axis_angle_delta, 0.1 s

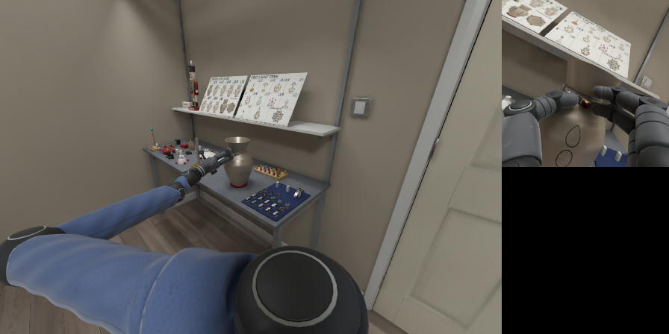R 490 -988 966, -41 -87 28, -79 49 38, 21, tips 0 -22 159, 15 20 160, -15 21 160. Base. Head -72 22. Camera 84 -94 1284, 28 -88 -38, -95 -31 0

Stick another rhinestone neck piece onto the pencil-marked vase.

position: -0.1 -0.3 0.2; rotation: 0.06 0.13 -0.99 0.3; gripper: 2.1; thumb: 0.0 0.0 -0.1; index: 0.0 0.0 0.0; middle: 0.0 0.0 -0.1
base: 0.0 0.0 0.0
head: 0.1 0.0
